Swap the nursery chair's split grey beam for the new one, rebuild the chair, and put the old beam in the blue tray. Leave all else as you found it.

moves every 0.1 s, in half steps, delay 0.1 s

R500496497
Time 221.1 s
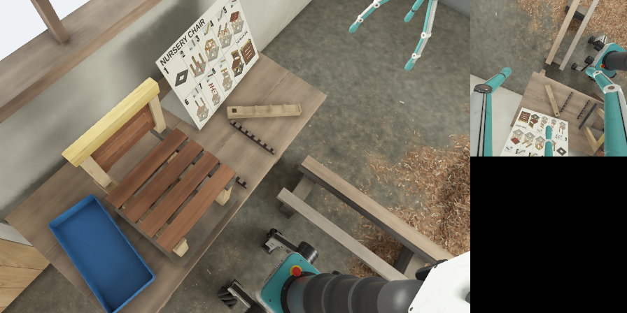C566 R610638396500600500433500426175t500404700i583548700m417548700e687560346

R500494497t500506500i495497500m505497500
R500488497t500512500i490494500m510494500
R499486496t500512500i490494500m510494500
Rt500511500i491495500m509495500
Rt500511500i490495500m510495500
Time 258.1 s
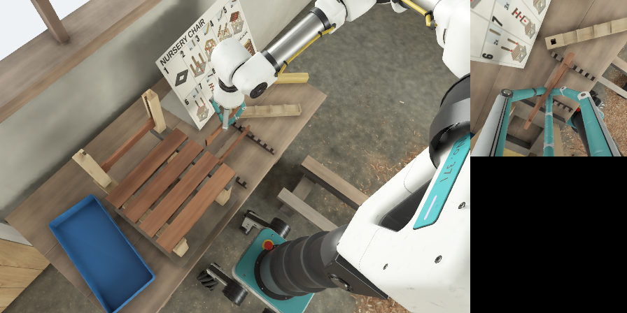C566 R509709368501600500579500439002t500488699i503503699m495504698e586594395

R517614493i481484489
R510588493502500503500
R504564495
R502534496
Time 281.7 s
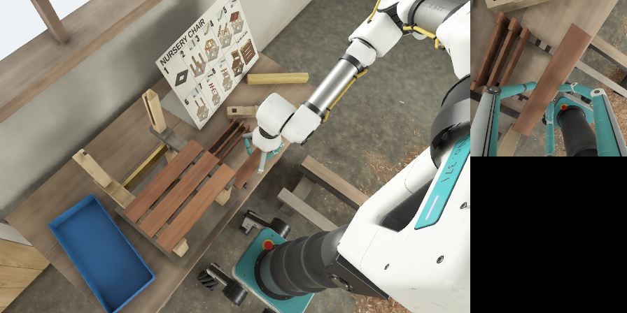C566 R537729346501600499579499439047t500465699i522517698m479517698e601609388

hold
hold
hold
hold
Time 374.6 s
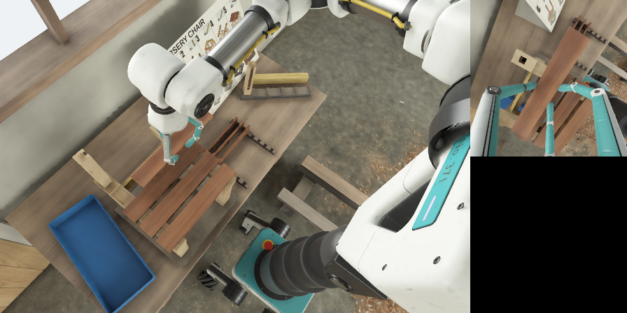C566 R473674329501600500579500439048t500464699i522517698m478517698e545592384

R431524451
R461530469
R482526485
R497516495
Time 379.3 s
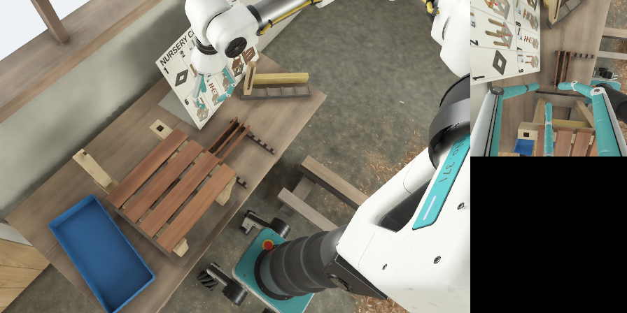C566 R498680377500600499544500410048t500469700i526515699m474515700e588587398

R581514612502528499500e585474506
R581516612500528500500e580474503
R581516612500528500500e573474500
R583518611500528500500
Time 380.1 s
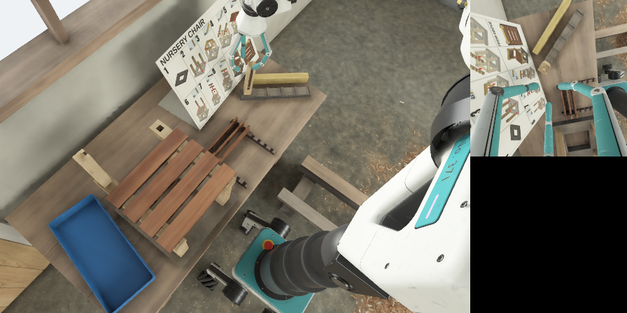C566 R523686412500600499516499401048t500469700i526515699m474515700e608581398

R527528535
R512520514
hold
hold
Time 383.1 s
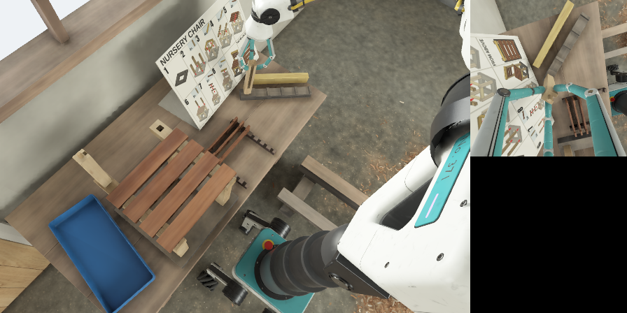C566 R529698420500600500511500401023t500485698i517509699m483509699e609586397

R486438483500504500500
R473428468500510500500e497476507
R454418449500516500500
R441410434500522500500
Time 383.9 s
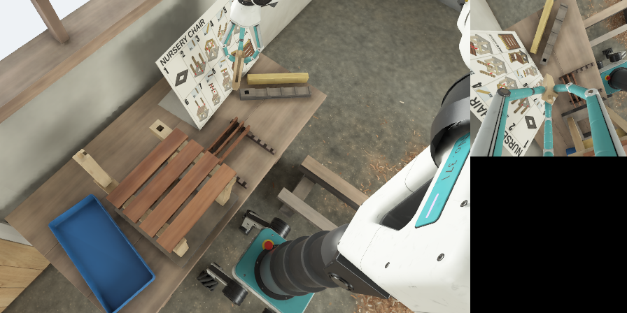C566 R515674406500600500493500400023t500485698i517509699m483509699e605580399

R435396428500526500500
R432404423500526500500e440480508
R425416418499528498500m517495494
R419428413499528498500
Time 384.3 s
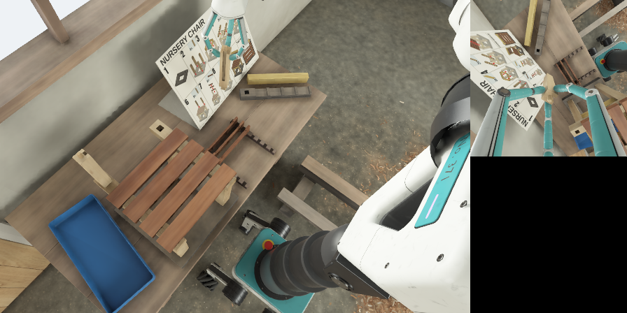C566 R504657394500600501478501402023t500485698i516509699m483509699e597578400

R415438406499528498500
R412444403500526500500
R411450401500526500500
R409452402500528500500e394492481
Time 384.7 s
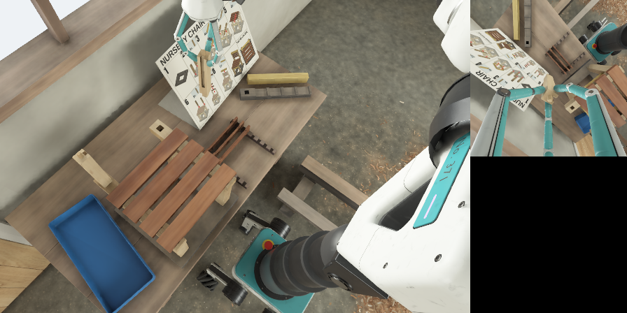C566 R488646377500600500461501408023t500485698i517509699m483509699e576576399

R409456402500528500500e392490475
R408460401500528500500e391488469
R411464401500526500500
R416470405500524503500
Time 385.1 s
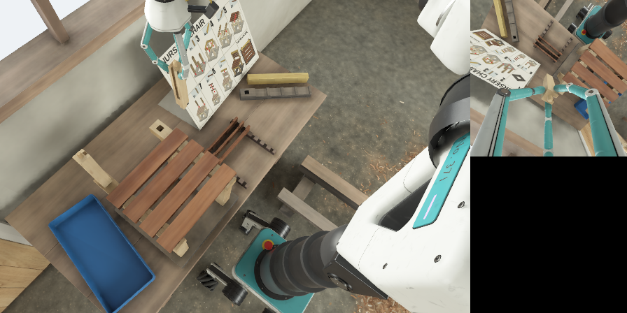C566 R474641363501600500448501414023t500485698i517509699m483509699e562575396

R429482420500518503500t500505498i483494494m518495494
R446498437500512503500
R468514461500506500500
R483526480t500505499i483495494m517496494
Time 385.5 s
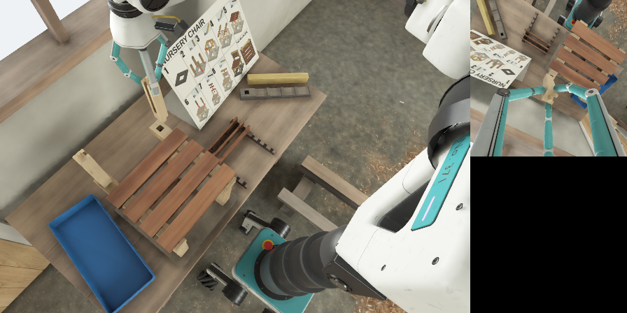C566 R463638351500600500440500420023t500485698i517509699m483509699e547575389

R494522492
R500512497
Rm518495495
hold
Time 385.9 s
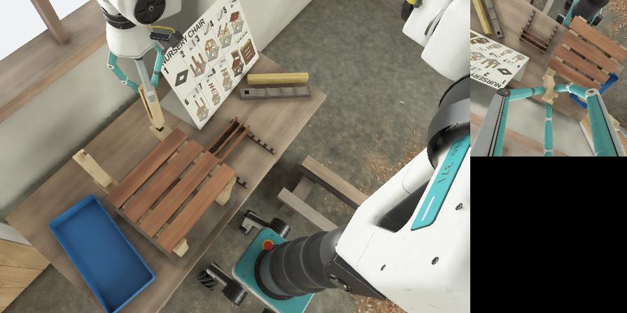C566 R461642350500600500439500420023t500485698i517509699m483510699e544577388

hold
Ri482495494m518495494
R502498499500500503500
R503498500498500504500
R504498502496500505500t500504499
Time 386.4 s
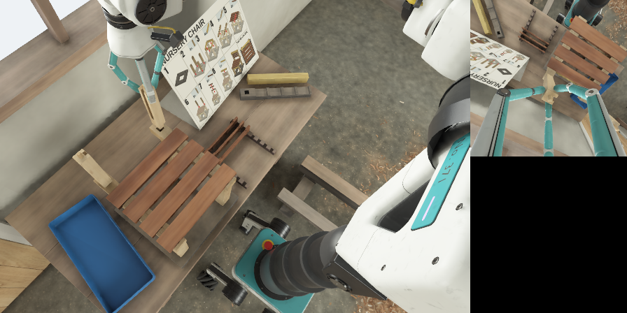C566 R462642350500600500440500420023t500485698i517510699m483510699e545577388

R503498500497500502500
hold
Rm518496494
hold
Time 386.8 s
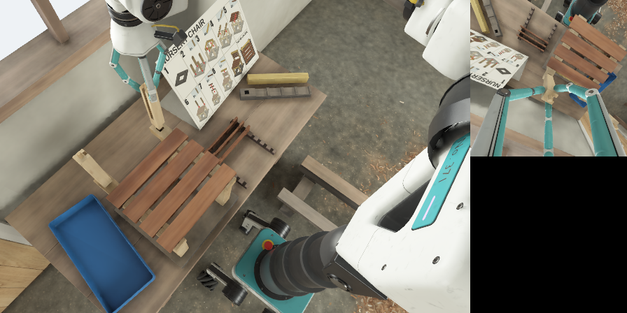C566 R462642350498600498440497420023t500485698i517509699m483510699e547577389

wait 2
R502502496i482496494
R502506496
R502512496
R502512496
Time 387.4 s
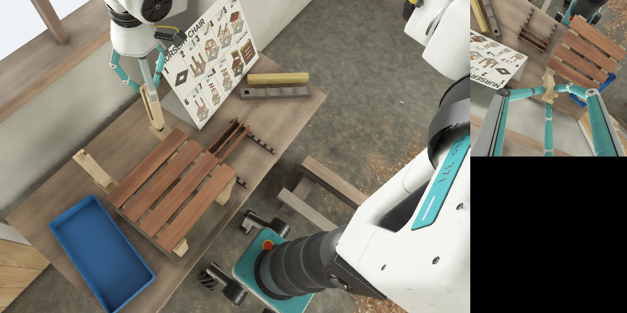C566 R462643350498600498440498420023t500485698i517510699m483510699e547578389

R502512496
R500512497
R500512497
R500512497t500503499
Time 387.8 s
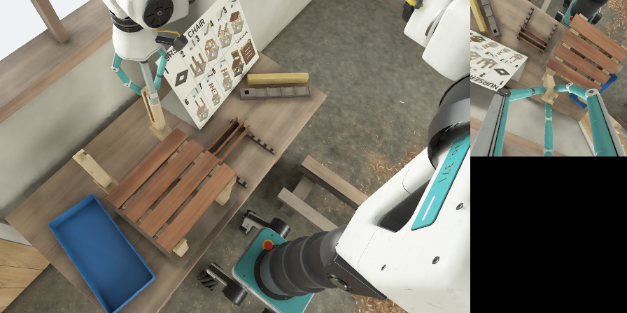C566 R462645350498600498440498420023t500485698i517510699m483510699e547579389

R500512497
R500512497
R500512497
R500512497
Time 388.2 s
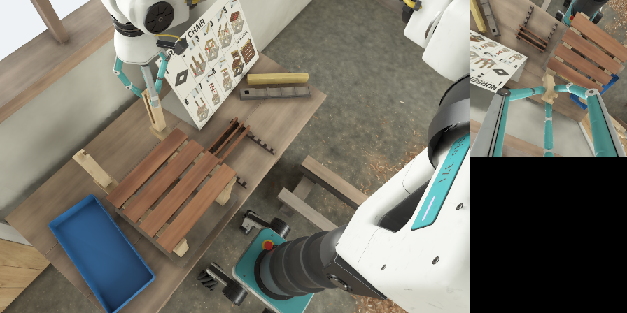C566 R462648350498600498440498420023t500485698i517510699m483510699e547581388

R500510497
hold
hold
hold
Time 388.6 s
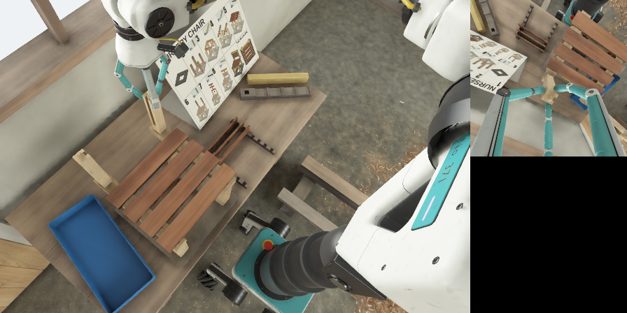C566 R462650350498600498440497420023t500485698i517510699m483510699e547581388

Rt500502500i490498497m510498497
Rt500501500i499500500m501500500
Rt500499500i501500500m499500500
Rt500498500i501501500m499501500
Rt500497500i501501500m499501500
Rt500497500i502501500m498502500
Rt500491500i506504500m493504500
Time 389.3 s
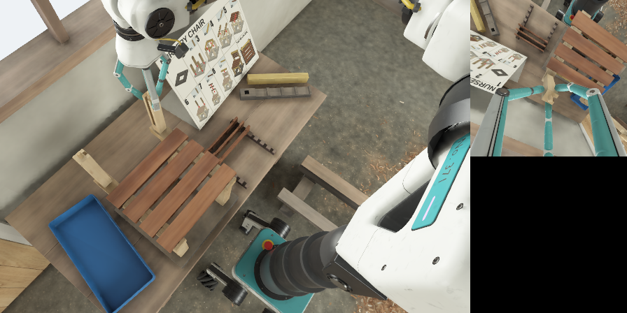C566 R462650350498600498440498420029t500481698i519511699m480511699e547581388

Rt500490501i507504500m493504500
Rt500491501
hold
R500488497
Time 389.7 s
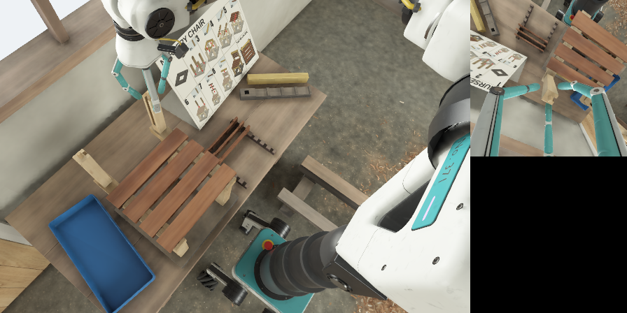C566 R462650350498600498440498420047t500471699i526515699m474515699e547581388

R500470497
R500450497
R503440498
R511442505500496500500
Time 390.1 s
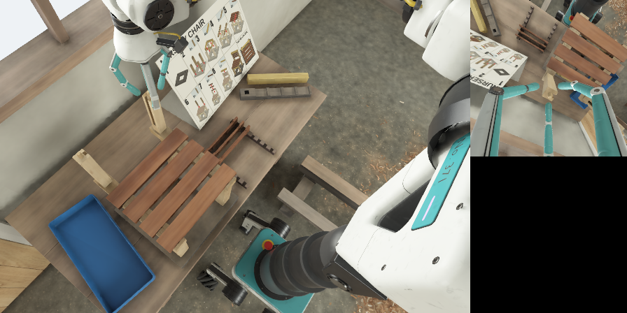C566 R462645350498600498440497420048t500470699i526515699m473515699e547580389

R527452518500488500500
R546474534500478500500t500504500i496498500m504498500e548480527
R565500547500468500500t500510500i491495500m509495500
R573526552500460500500t500511500i490494500m510494500
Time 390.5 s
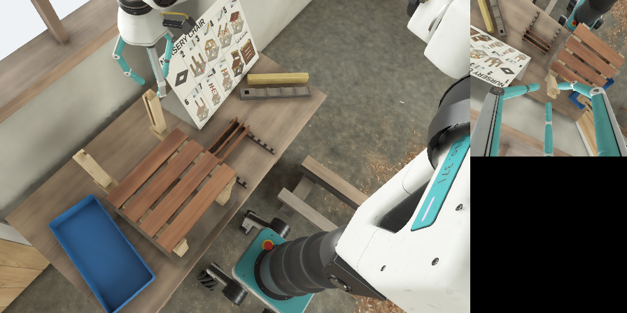C566 R467638354498600498446497416043t500473699i524514699m476514699e551576391

R573552549500454500500t500503499i495497499m504497499
R566570542502452499500t500501500i499500500m500500501
R556586531502452499500t500501500i498499500m502499500
R547594521502452499500t500507499i492495498m508496498
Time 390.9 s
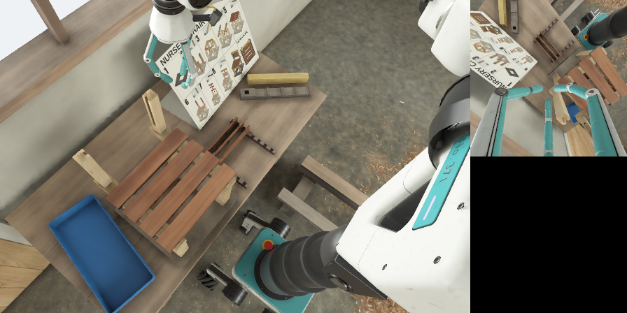C566 R480649363499600498473498404027t500480699i517510699m482510700e566579396

R542602515503452500500t500500501i500499500m501499500
R537604511501452502500t500502500i498499500m503499500
R535606507501450502500t500498501i504502502m497502502e536532499
R532606507501450502500
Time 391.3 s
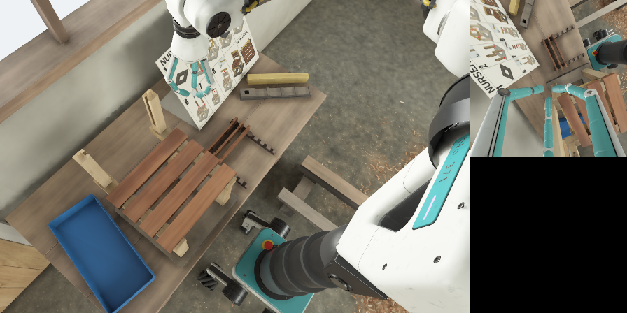C566 R486666366499600498500498400020t500483699i514508699m486508699e573586396

R532606507503452500500m498501500
R531606505503452500500
R532606504503452500500
R535606505501452502500
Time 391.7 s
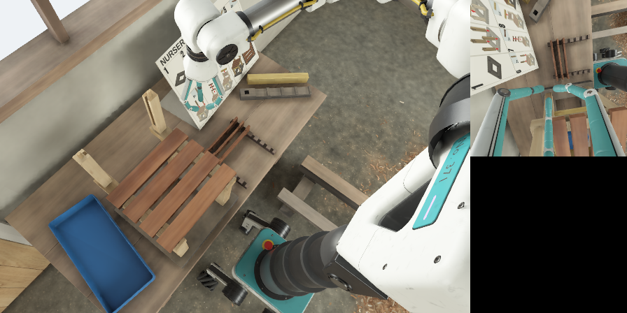C566 R491682367500600499525499403023t500482700i516509700m484509699e576590396

R538604505501452502500
R539604507501452502500
R540604508503452500500
R540602508503452500500
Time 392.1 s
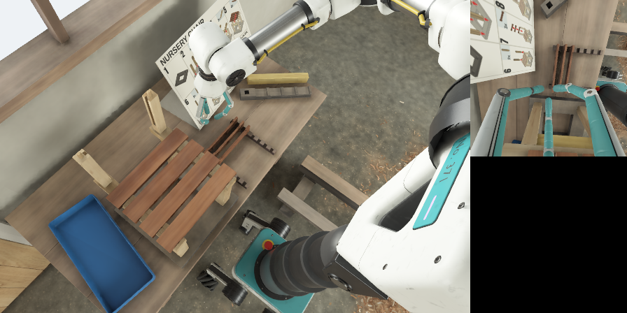C566 R497700368500600499550499414023t500482700i516509700m484509699e579596394

R540602508503452500500
R539602507503454500500e506526488
R535598507503458500500
R525588504500466500500
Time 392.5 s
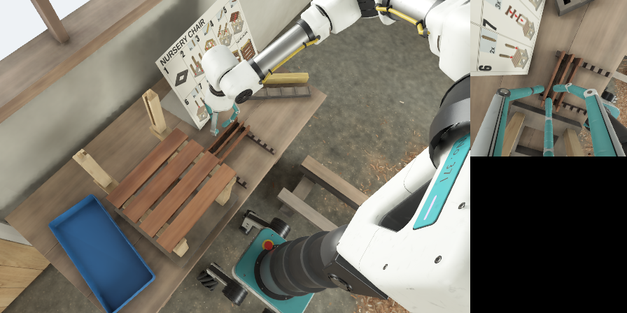C566 R503718370500600500572500430023t500482700i516509700m484509699e581601392

R514570502
R507550500
hold
hold
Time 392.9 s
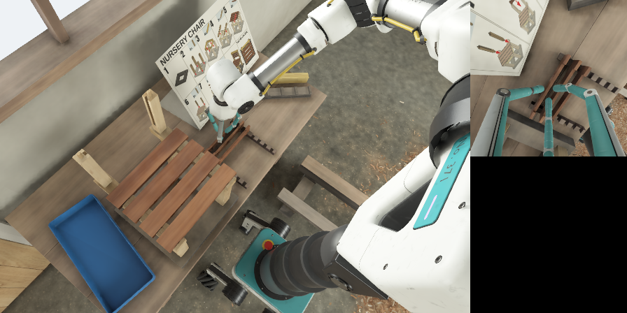C566 R506729371500600499579499439023t500482700i516509700m484509699e579605390

R500500497501500502500
hold
hold
R500512497
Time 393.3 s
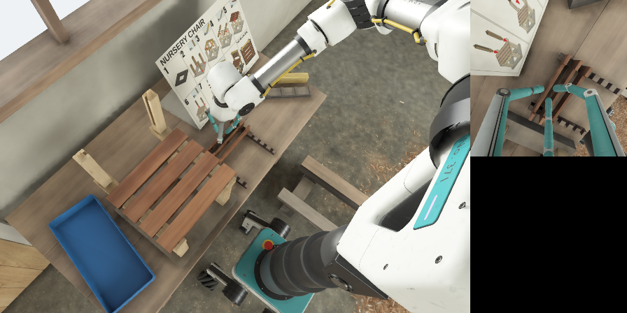C566 R506730371500600500580500439023t500482700i516509700m484509699e579606389

R500524497
R500534497
R502532499
R502522499503500500500
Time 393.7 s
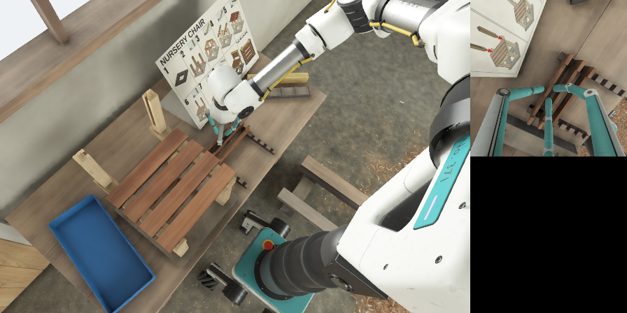C566 R506734371500600500579500439023t500482700i516509700m484509699e579608388

hold
hold
Rt500503500i497498500m502499500
R500498497t500505500i495497500m504498500
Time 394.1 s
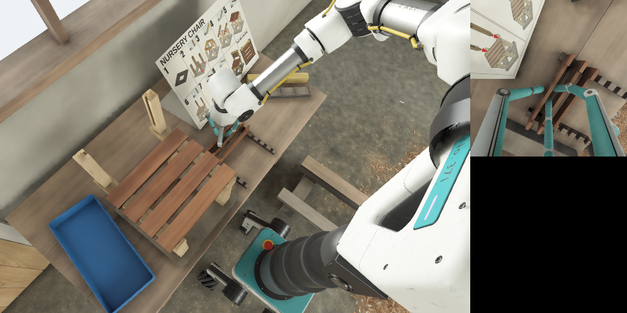C566 R506737371500600501580501439023t500482700i516509700m484509699e578609387

Rt500505500i495497500
Rt500505500i495497499m504498500
Rt500505500i494497500m504498501
Rt500501500i499499500
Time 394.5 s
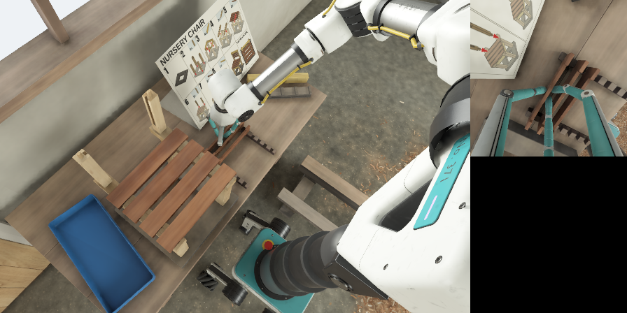C566 R506737371500600501579501439012t500488700i510506700m489507699e578609387

Rm504497500
Rt500499499m506496499
Rm506496499
Rm505496499
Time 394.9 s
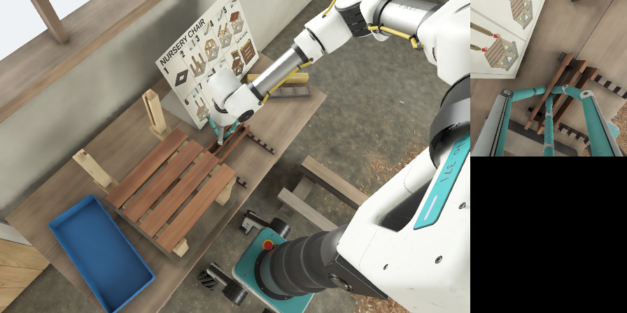C566 R506737371500600501579501439009t500486700i510506700m494505700e578609387

Rt500504499i495497498m503497498
Rt500509497i490494496m507494496
Rt500513496i486492494m512491494
Ri487492495m512491494
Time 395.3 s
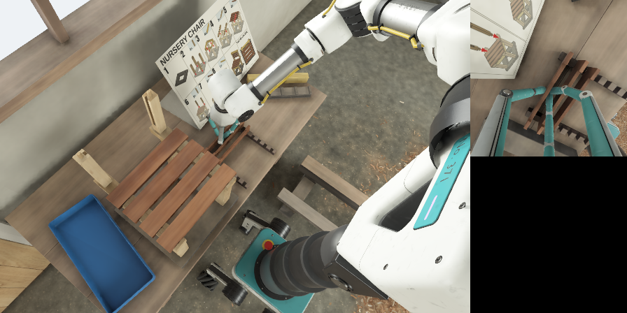C566 R506737371500600501579501439004t500487699i506504699m496504699e578609387

hold
hold
R502478496t500516494i483489492m518488491
R504456495t500519492i480487489m521486488
R502426496t500520492i479487489m522486488
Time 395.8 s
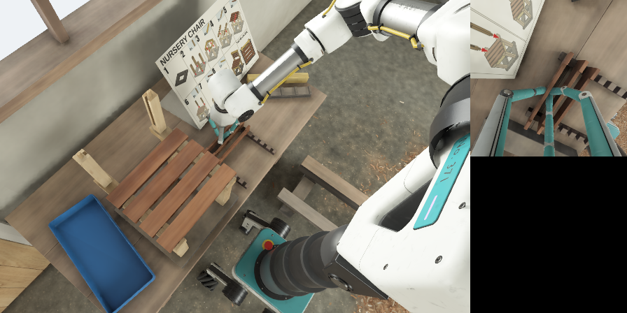C566 R506735371500600501579501439003t500488699i505504699m497504699e579608388

R499404498t500519493m522485488
R494382502
R491368504
R485358503
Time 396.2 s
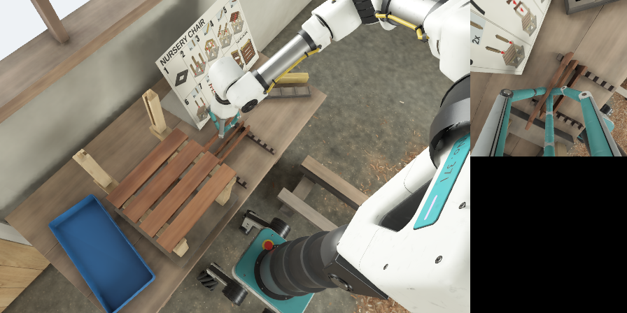C566 R506722371499600501579501439002t500489698i505504698m497504699e582602391

R482354503e511430529
R476354497e504430527
R470356492
R466360483
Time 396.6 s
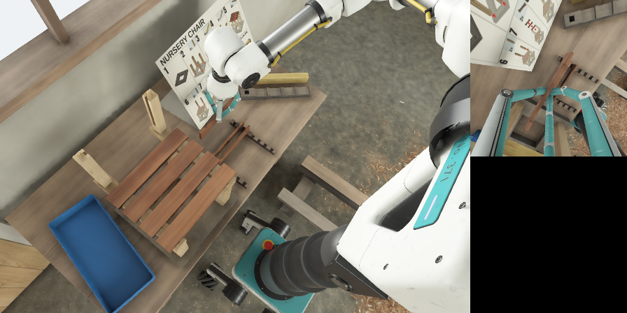C566 R503699372499600501579501439002t500489698i505504698m497504699e584591396

R463362472500500500500
R460364460
R456368451
R450376440
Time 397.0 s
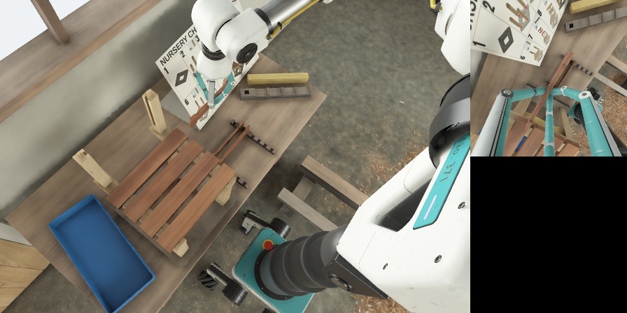C566 R497676368498600501579502439002t500489698i505504698m497504699e581583398

R446382433e432454497
R440388425e421452492
R435394421
R427402420
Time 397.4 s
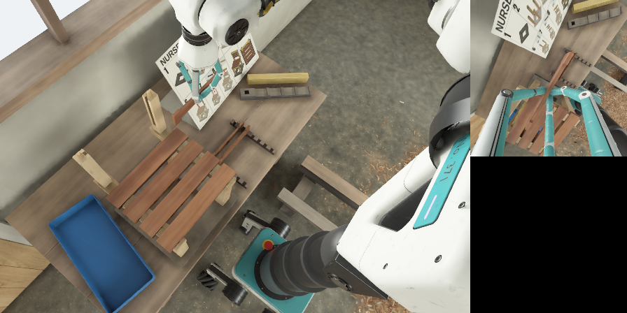C566 R488656358498600501579502439002t500489698i505504698m497504699e570575398

R418412418500500500500
R407420419
R399430422
R391442425
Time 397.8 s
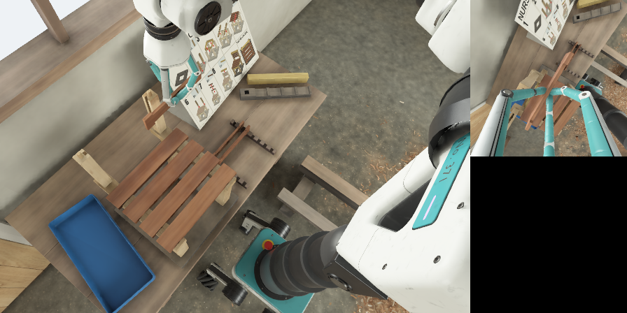C566 R475641345499600501579502439002t500489698i505504698m497504699e553569393

R386456428
R392476437501500502500
R406494446e421492440
R435514463
